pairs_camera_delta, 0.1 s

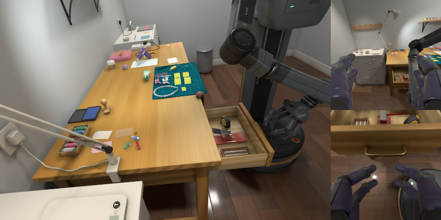R 529 98 874, -53 69 49, -2 -59 81, 46, tips 22 -33 176, 22 33 176, -22 33 176, -22 -33 176. L 695 -188 416, -98 21 5, -6 -50 86, 151, tips 22 88 176, 22 -88 176, -22 -88 176, -22 88 176. Camera 1261, -13 -80 -58

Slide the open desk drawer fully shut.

R: position x=-4 y=+0 z=+0 rotation rx=+0.0 ry=+0.0 rz=-0.1 grip=+1 thumb thumb_x=+0 thumb_y=+0 thumb_z=+0 index index_x=+0 index_y=+0 index_z=+0 middle middle_x=+0 middle_y=+0 middle_z=+0 ring ring_x=+0 ring_y=+0 ring_z=+0 | L: position x=+0 y=+0 z=+0
